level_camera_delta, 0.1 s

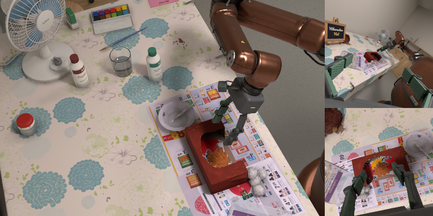R 91 1258 852, -41 90 -14, -32 0 95, 78. L 517 1102 427, -78 14 61, 55 -32 77, 138. Camera 1424, -6 80 60, 100 8 0

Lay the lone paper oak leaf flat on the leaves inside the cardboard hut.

done
